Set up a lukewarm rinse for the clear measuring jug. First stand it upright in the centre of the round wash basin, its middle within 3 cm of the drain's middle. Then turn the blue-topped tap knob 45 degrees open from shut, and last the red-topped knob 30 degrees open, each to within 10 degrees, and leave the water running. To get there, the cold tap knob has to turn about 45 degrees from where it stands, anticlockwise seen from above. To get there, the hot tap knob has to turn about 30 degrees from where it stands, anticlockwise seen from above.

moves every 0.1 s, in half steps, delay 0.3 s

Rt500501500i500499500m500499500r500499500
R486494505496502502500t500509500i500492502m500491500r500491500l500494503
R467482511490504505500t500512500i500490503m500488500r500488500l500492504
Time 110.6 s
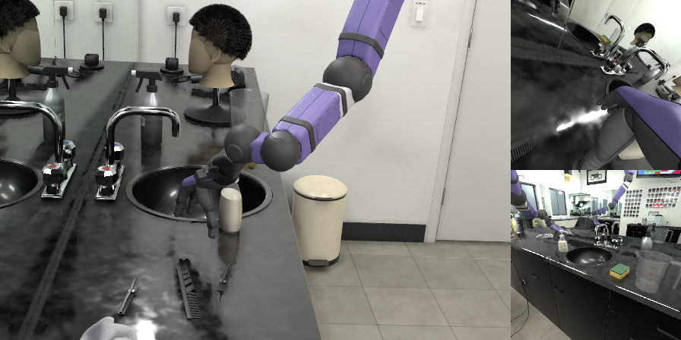C521 R479665600497600498433500575093t515490622i521603619m504605623r487605619l472601598e553590621

R446468525483508508500t500511500m500488500r500489500l500493504
R433458540477512510500t500511500i500491502m500488500r500490500l501494503
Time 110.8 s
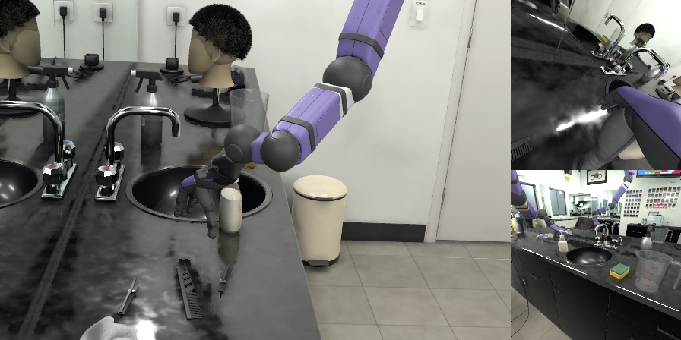C521 R479665599497600497434500575093t515491622i521602619m504604623r487604620l472601599e553590621

R433454560473516514500t500511500i500490501m500488500r500489500l501493503
R444452573471518517500t500509500i500489501m500488500r500490500l501491503
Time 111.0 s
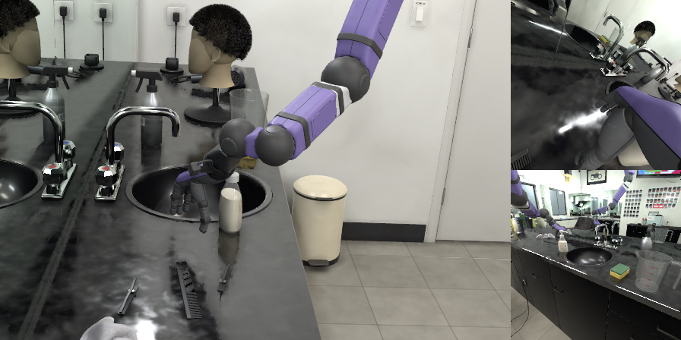C521 R474663601495600493435502576080t515500622i521595621m504595623r488595620l472595602e553591622

R468456589474520518500t500507500i500488500m500495500r500490500l500490503
R489460599476522518500t500505500i500495500m500495500r500496500l500491502
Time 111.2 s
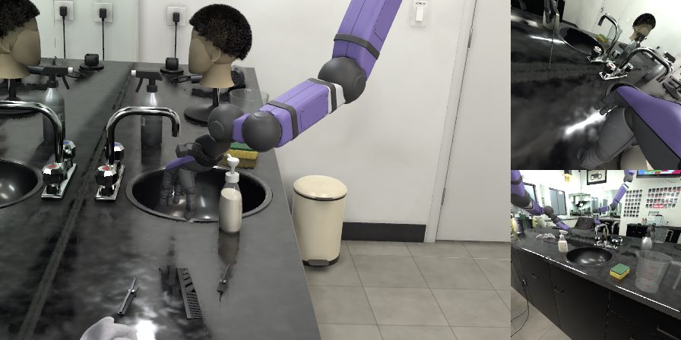C521 R467658606490598484439506579068t515506622i521590623m504588623r488589620l472592603e551592627

R513468605477522516500t500505500i500496500m500496500r500496500l500496501
R528474606483522516500t500499500i500497500m500497500l500497501
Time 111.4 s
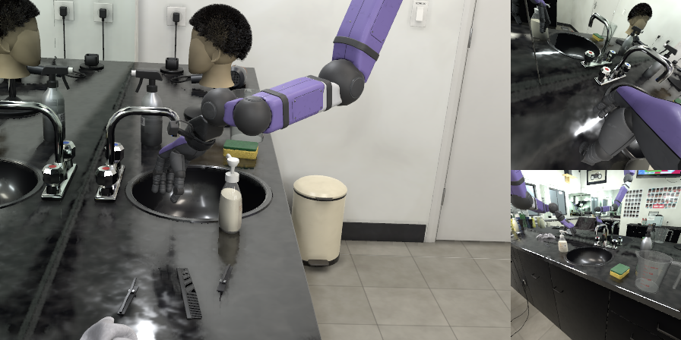C521 R461653614483595475444511582055t515512622i521583623m504580623r488582620l473586605e552595633

R541480603487522513500t501515497i499487499m500493499l500499500
R549482598491522511500t500502500i500499500m500499500
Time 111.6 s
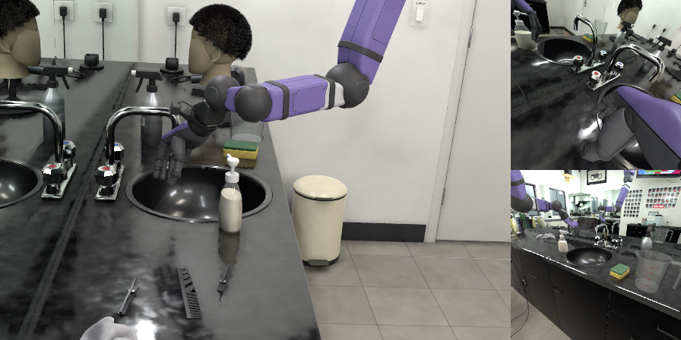C521 R461649624474591468450515585048t515515622i521578623m504579623r488579620l472580607e556598641

R553486598493522509500t500505499i500498500m500499500
R553488596495524509500t499495501i500505500m500503500
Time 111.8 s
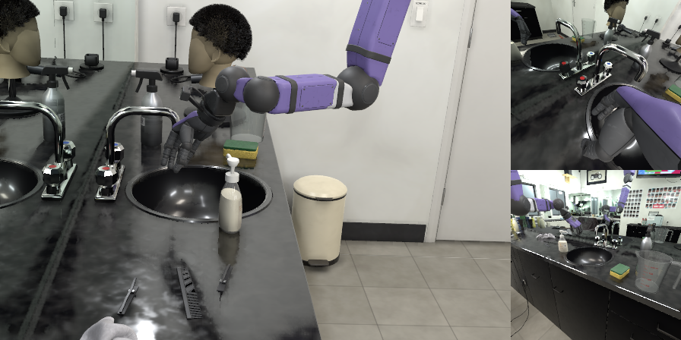C521 R464646636467588466456518588045t515516622i521576623m504576623r488577620l472579607e563601648

R555488597497524506500i500503500
R553486596499522506500
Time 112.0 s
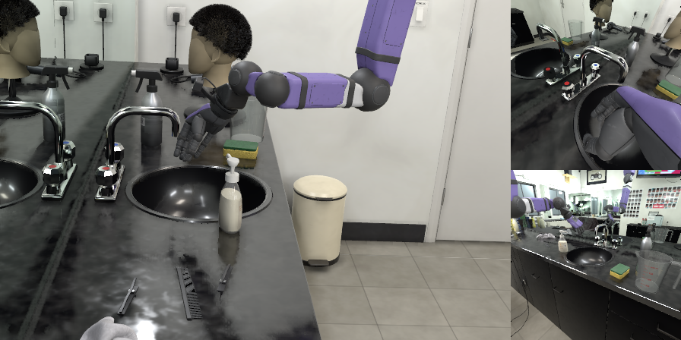C521 R469644646461585465462520591036t515522622i521572623m504574623r488577620l472579607e570603654

R551486598500524504500t500499500
R549484598502524504500
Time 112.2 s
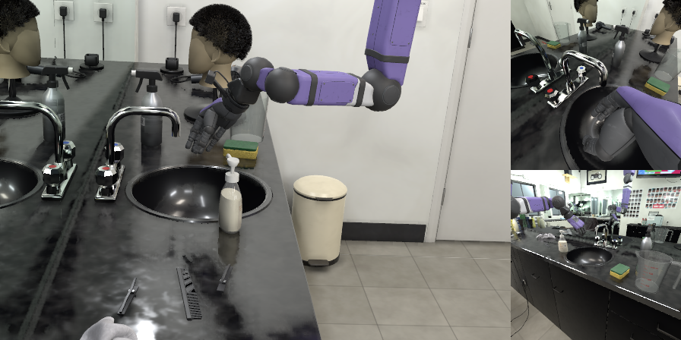C521 R475643657456584467470521593039t515521622i521574623m504575623r488577620l472579607e577604659

R543482599502524504500
R541484601504524502500
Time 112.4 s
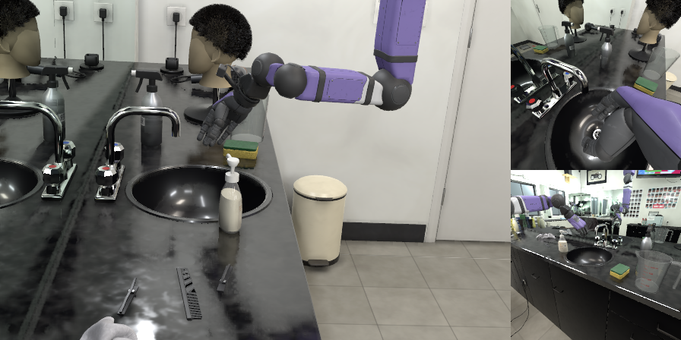C521 R480641667452583471477521595042t515519622i521576623m504576623r488577620l472579607e584604661

R535484601504526502500
R533484601506526501500
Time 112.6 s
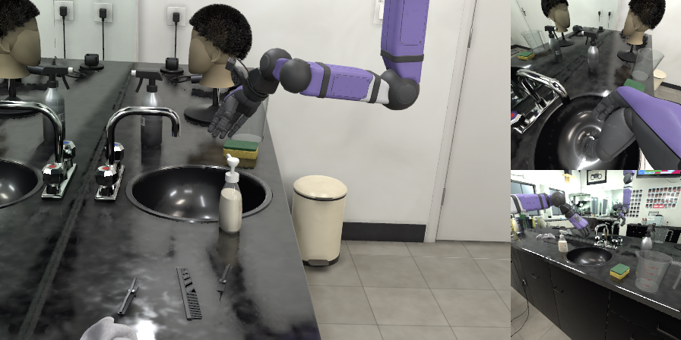C521 R485639678448582475485520597042t515519622i521576623m504576623r488577620l472579607e588604663

R533484603506524499500
R531484604506524499500
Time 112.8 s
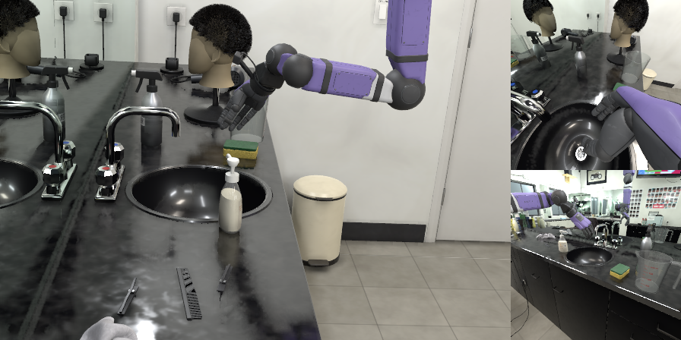C521 R489637689446582481494519598042t515519622i521576623m504576623r488577620l472579607e592603662

R529484604506524499500
R529484604508524499500
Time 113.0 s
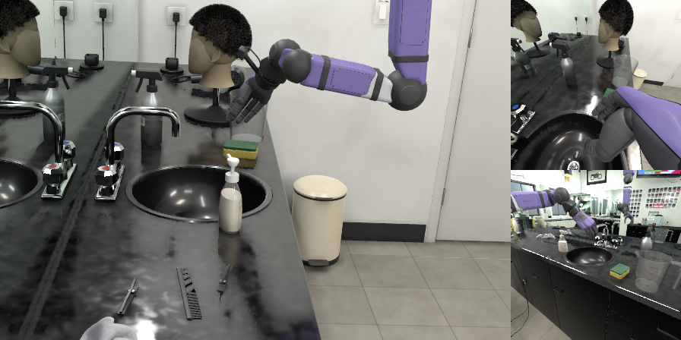C521 R493636700444582488503517599042t515519622i521576623m504576623r488577620l472579607e592603661

R529484604508524499500
R531484604506526499500
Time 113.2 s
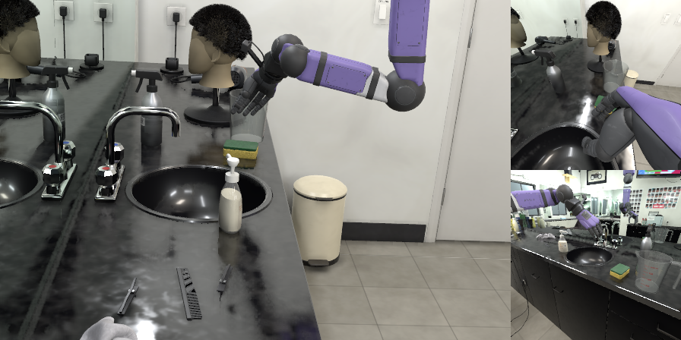C521 R496634712444582494512515598042t515519622i521576623m504576623r488577620l472579607e591603660

R529484604506526497500
R527482604508524497500
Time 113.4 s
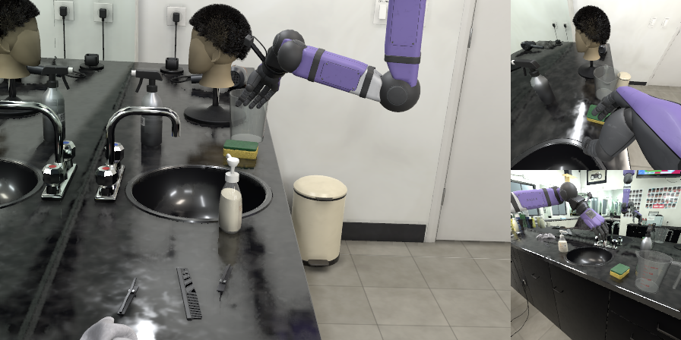C521 R500632723444583501520513597042t515519622i521576623m504576623r488577620l472579607e588604659

R527482604508524497500
R529482604506524499500
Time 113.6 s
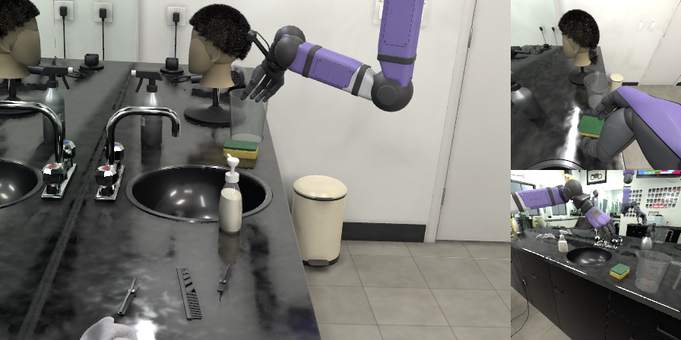C521 R503630734444583508529511595042t515519622i521576623m504576623r488577620l472579607e584604660

R527480604506524499500
R529480604506524497500
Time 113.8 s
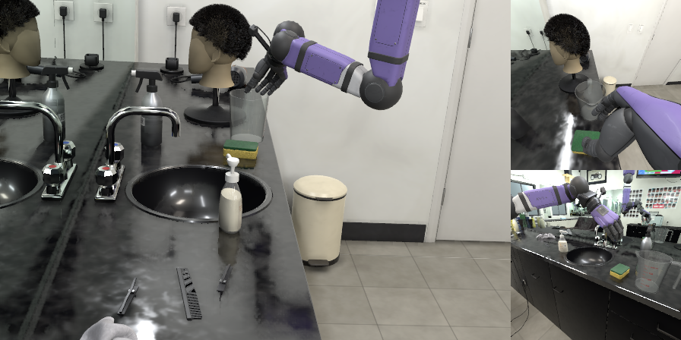C521 R506628746446583514537508593042t515519622i521576623m504576623r488577620l472579607e579604662

R525478600506522497500
R525480596506522497500
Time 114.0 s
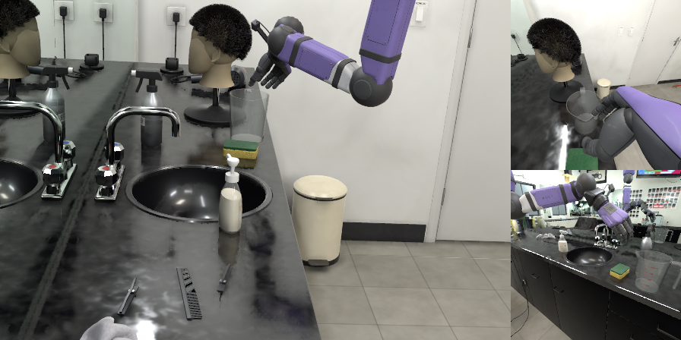C521 R509626757447583520545507589042t515519622i521576623m504576623r488577620l472579607e573603666

R524482586506520497500
R521484576504518498500
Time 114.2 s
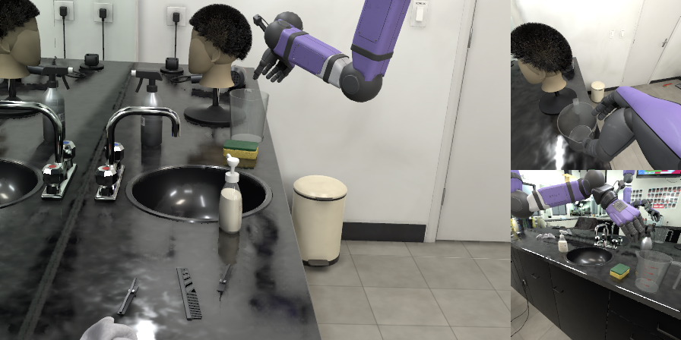C521 R512624768450583526552504585042t515519622i521576623m504576623r488577620l472579607e568602671

R517488559504514498500
R512490545504510500500
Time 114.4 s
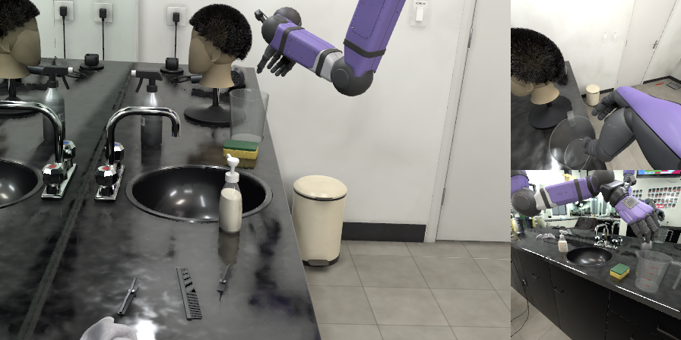C521 R515622779453582532559502581042t515519622i521576623m504576623r488577620l472579607e563601677

R508496527502506500500
R503496514
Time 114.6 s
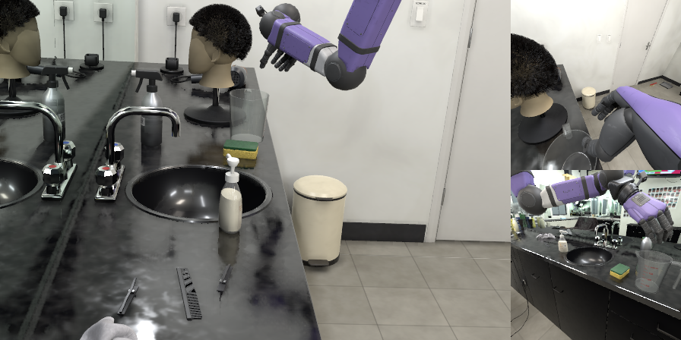C521 R517621786456582535564501577042t515519622i521576623m504576623r488577620l472579607e560599682

hold
hold
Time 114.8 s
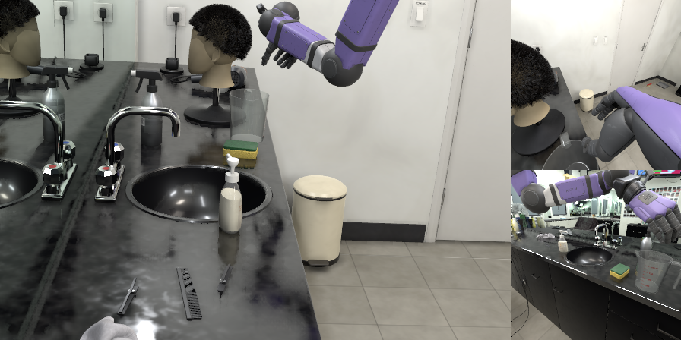C521 R519620791457582538566500575042t515519622i521576623m504576623r488577620l472579607e558598685

hold
R500506498
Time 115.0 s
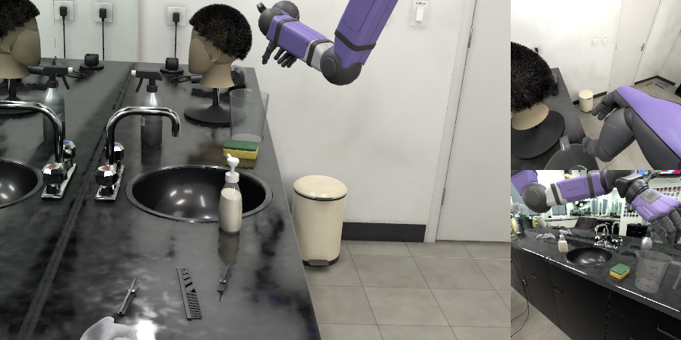C521 R519619792457582538566500575042t515519622i521576623m504576623r488577620l472579607e558597686

R500520500e500518500
R500536500e498536500
R500548500e500546500
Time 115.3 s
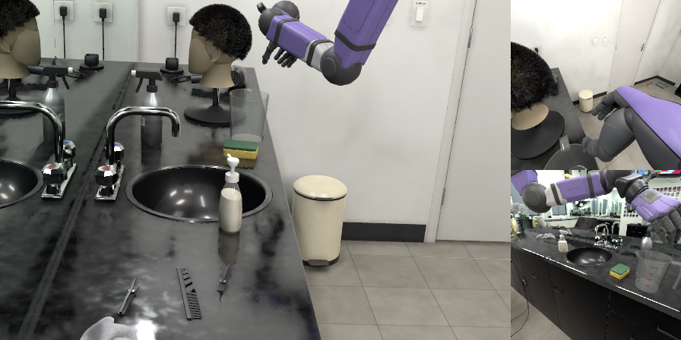C521 R519619792457582538566500575042t515519622i521576623m504576623r488577620l472579607e558597686

R500552500e502544498
R500550500e502542498
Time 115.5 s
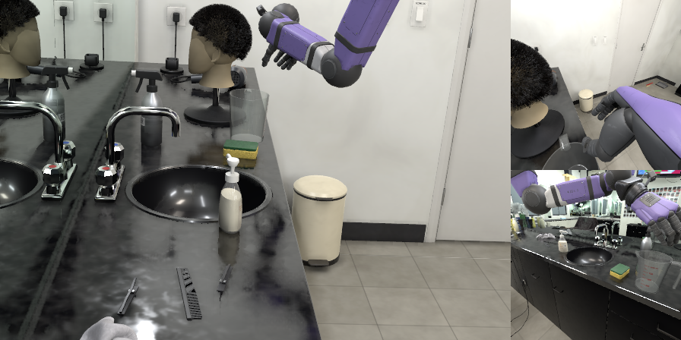C521 R519622792457582538566500575042t515519622i521576623m504576623r488577620l472579607e558598686

R500544500e500542500
R500536500e496542502
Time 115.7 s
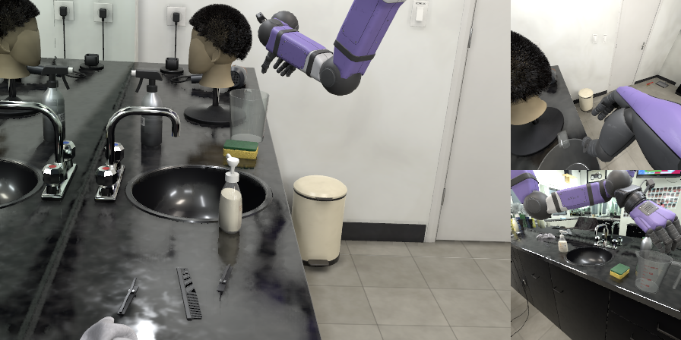C521 R519628792457582538566500575042t515519622i521576623m504576623r488577620l472579607e558603686

R500522500e494534505
hold
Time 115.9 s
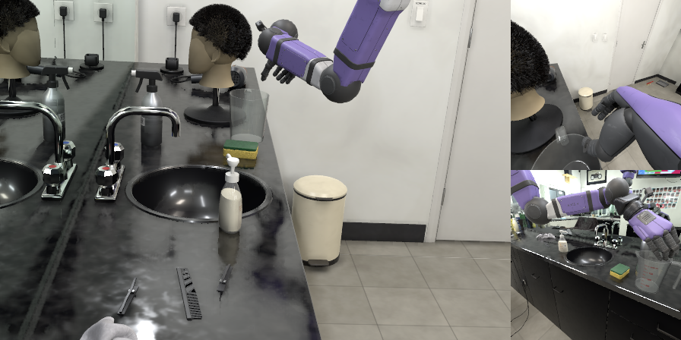C521 R519633792457582538566500575042t515519622i521576623m504576623r488577620l472579607e558608686

hold
hold
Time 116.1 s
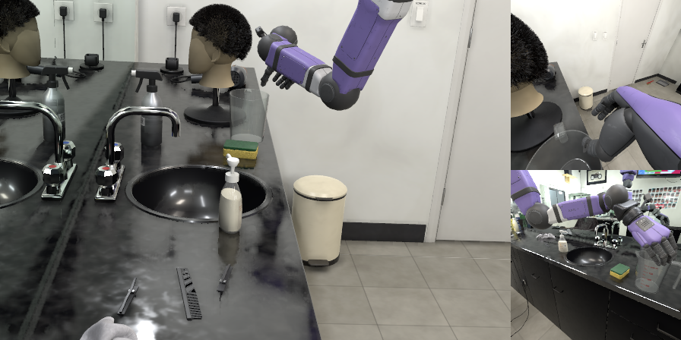C521 R519636792457582538566500575042t515519622i521576623m504576623r488577620l472579607e558613686

hold
hold
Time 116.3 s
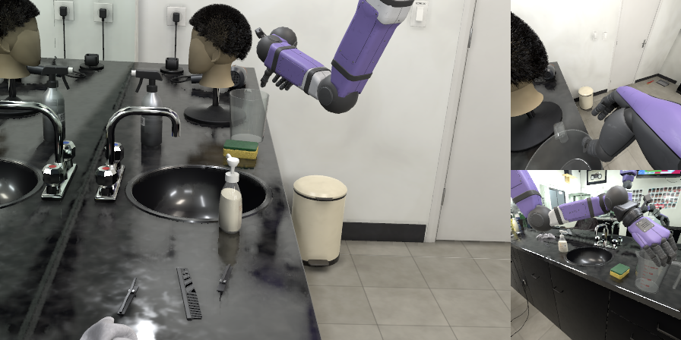C521 R519637792457582538566500575042t515519622i521576623m504576623r488577620l472579607e558615686

R488518501t500505500i500495500m500495500r500494500l500495501
R476536504
R474550506500502500500t500505500i500495500m500495500r500494499l500494500
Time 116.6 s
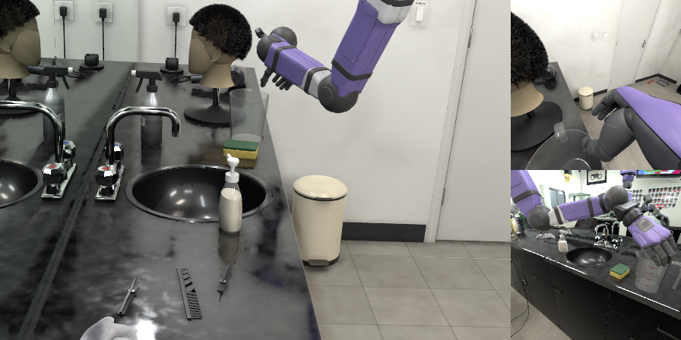C521 R519637792457582538566500575042t515519622i521576623m504576623r488577620l472579607e558614686

R481552510t500504500i500495500m500495500r500493500l500496500
R487546509t500504500i500495500m500496500r500494500l500495500
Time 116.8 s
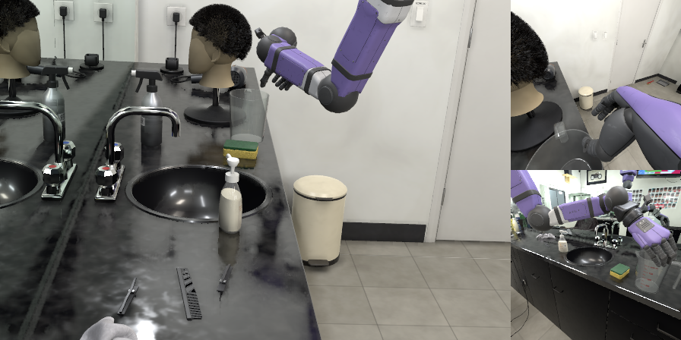C521 R518637792457582538566500575042t515519622i521576623m504576623r488577620l472578607e558614686

R493536509t500504500i500495500m500495500r500495500l500493500
R496520504t500504500i500495500m500495500r500494500
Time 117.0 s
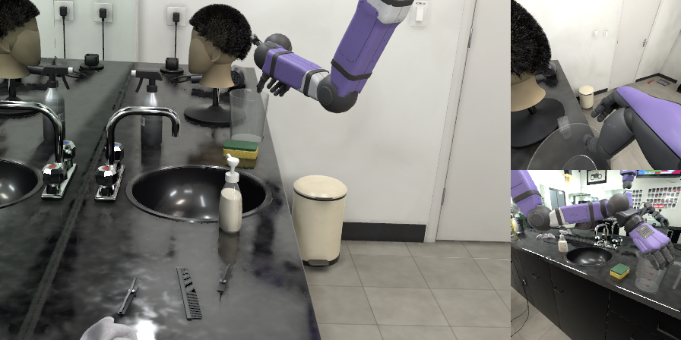C521 R515643792457582538567500575032t515524622i521571623m504571623r488571620l472573608e557614686

Rt500505500i500495499m500495500r500494500l500495500
Rt500505500i500495499m500495500r500494500l500496500
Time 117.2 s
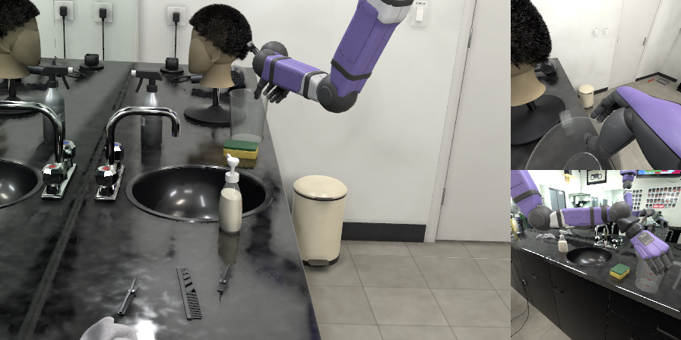C521 R513648794457582538567500574027t515526622i521567623m504568623r488567620l472570608e557614686

Rt500505500m500495500r500494500l500496500
Rt500505500i500499500m500495500r500494500l500496500
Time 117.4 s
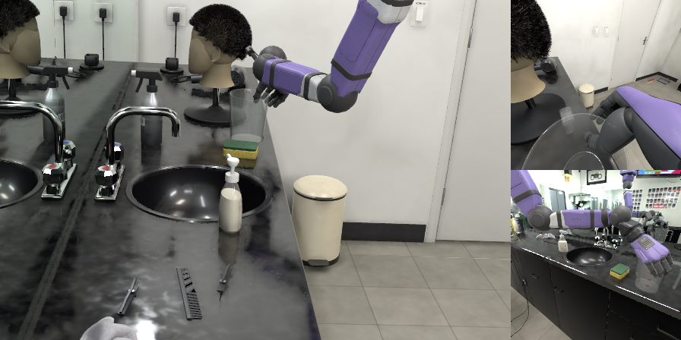C521 R513651794457582538567500574022t515528622i521565623m504565623r488564620l472566608e557614686

Rt500505500m500495500r500494500l500496500
Rt500505500m500495500l500496500
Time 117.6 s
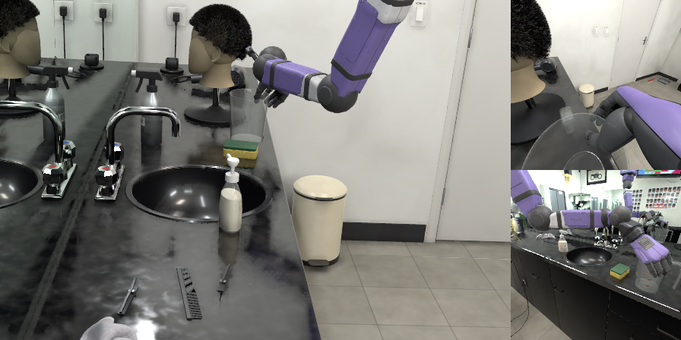C521 R513651794457582538567500574015t515531622i521561622m504562623r488559620l472563608e557614686

Rt500505500i500499500m500495500l500495499
Rt500505500m500495500l500496499
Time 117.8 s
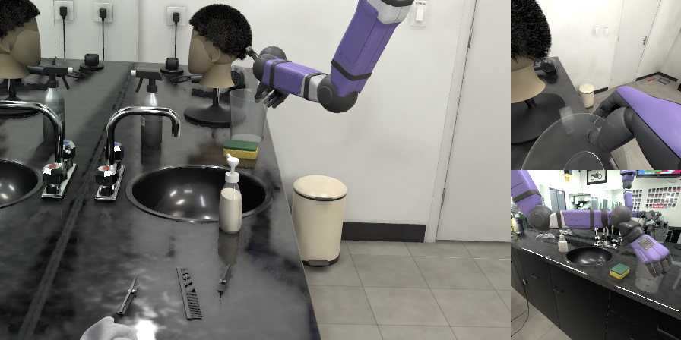C521 R513651794457582538567500574010t515534622i521560622m504559623r488556620l472561608e557614686

Rt500505500i500497500m500501500
Rt500500499i500496499
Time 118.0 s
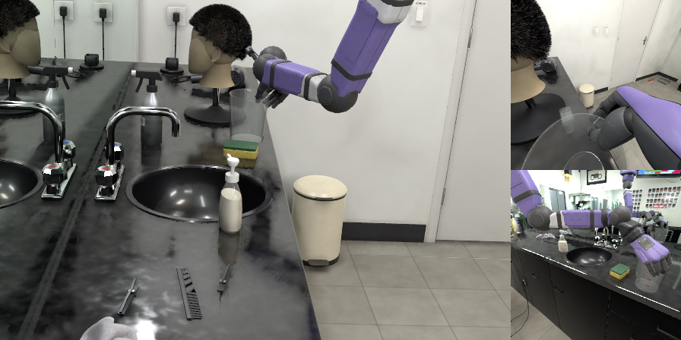C521 R513651794457582538567500574007t515537622i521560622m504557623r488553620l472559608e557614686

Ri500496499m500501499l500501501
Ri500496499
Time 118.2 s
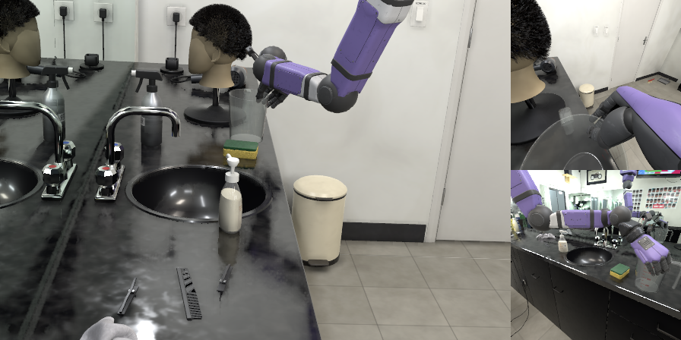C521 R513651794457582538567500574002t515540622i521559622m504554623r488552620l472555607e557614686

Rt501509497i500498500m500497499r500499500l500499500
Rt503525489i499490497m500493497
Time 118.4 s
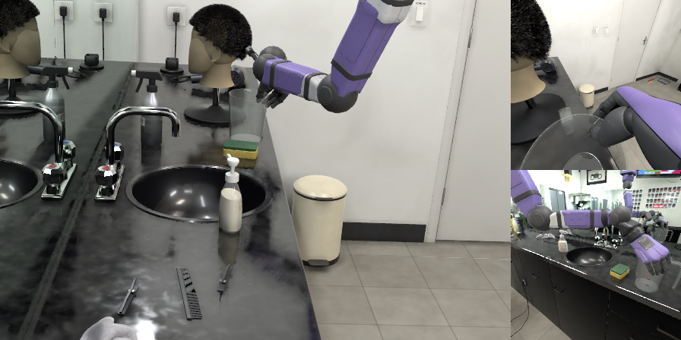C521 R513651794457582538567500574001t515541623i521558622m504555623r488552620l472554607e557614686

Rt503526487i499488496m501493497
Rt504528484i499484494m501491495r501496498
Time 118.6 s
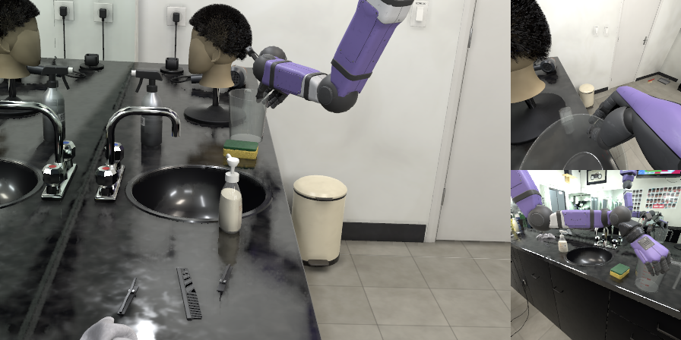C521 R513651794457582538567500574001t515539622i521556621m504555623r488552620l472555607e557614686

Ri500483493m501490495
Rt504529483i500483493r501495498l500499500
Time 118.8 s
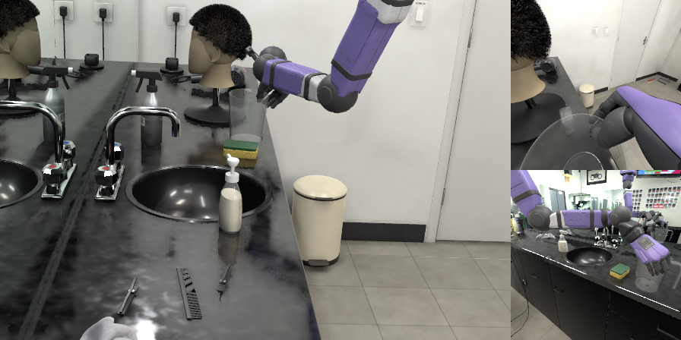C521 R513651794457582538567500574000t515543621i521556621m504554623r488551620l472554607e557614686

Rt504530482m500490495
Rt503531481
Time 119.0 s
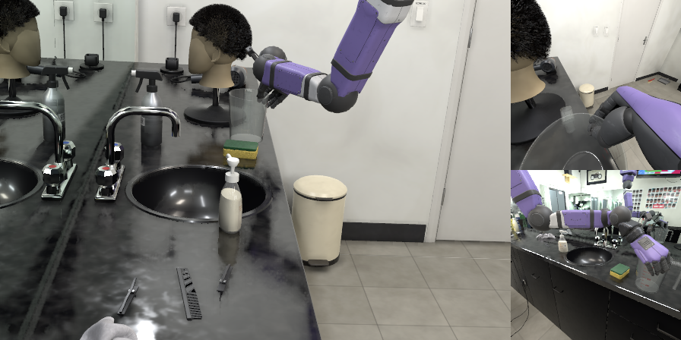C521 R513651794457582538567500574000t515543621i519555621m504554622r488551620l472554607e557614686

Rt503535477i491482492m501489495
Rt504537475i491480491
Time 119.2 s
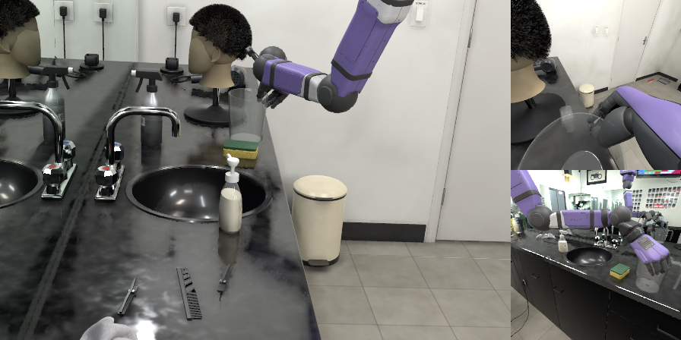C521 R513651794457582538567500574000t516543621i524555621m504554622r488550619l472553607e557614686

R500496500498500500500t504537474i493478489m501488493r500496498
R498476502494496505500t505537474i496475489m500487493
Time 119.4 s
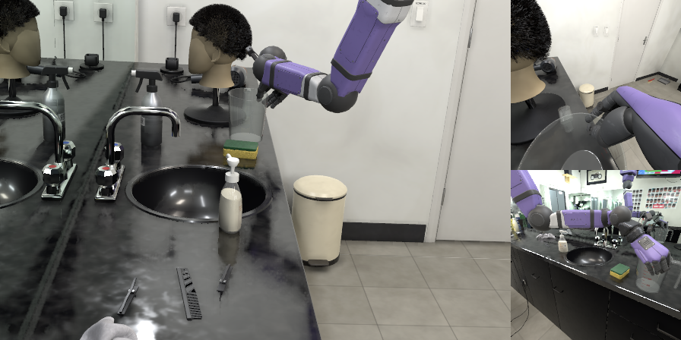C521 R513651794457582538567500574000t518543621i528554621m503553622r488549619l472553607e557614686

R498454502489490511500
R495434486485482513500t507537473r501498499
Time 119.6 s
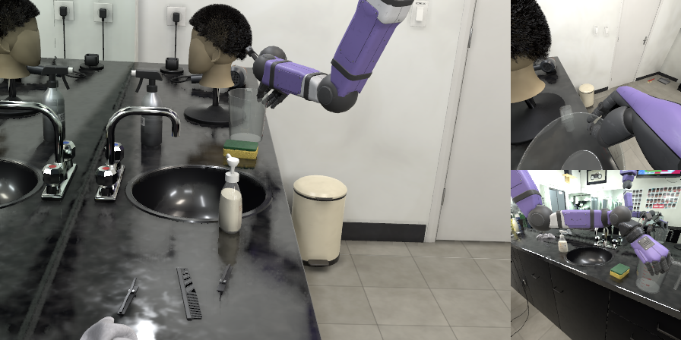C521 R513651794457582538567500574000t517544621i524555621m505554623r488549619l472553607e557614686

R489426463487474511500
R478442436491470507500
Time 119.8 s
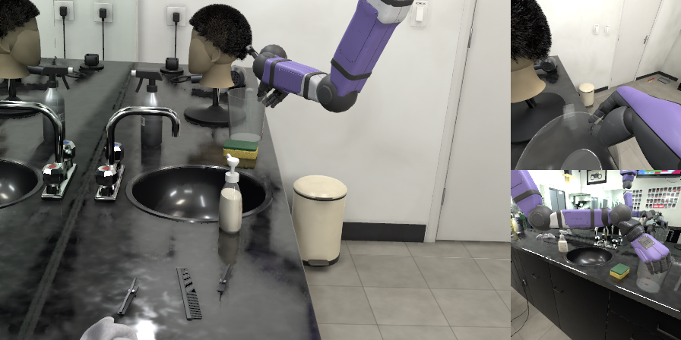C521 R513649794456582536566502575000t516544621i521556621m501552622r488548618l472553607e557614687

R474464414496468502500
R471482402498468502500
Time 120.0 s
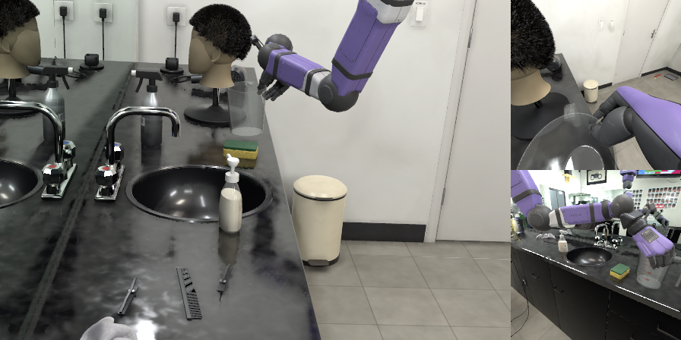C521 R512643793450582529561509579000t515543621i520555621m501552622r488548618l472553607e558614688

R473494398498470502500
R473502398500474500500
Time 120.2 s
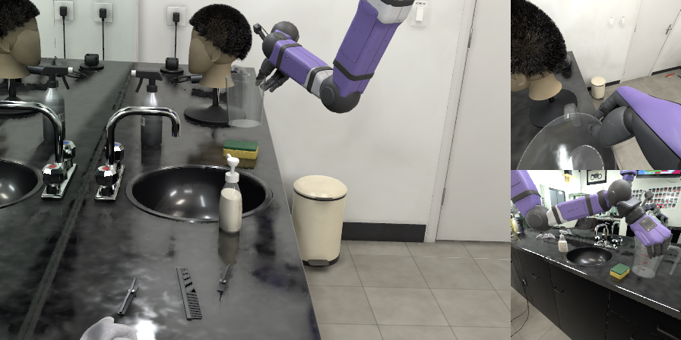C521 R510636786445581521552513584000t515543621i520555621m501552622r488548618l472553607e559615686

R473504396500476500500t506538473m504487493r500499500
R475506398498476500500
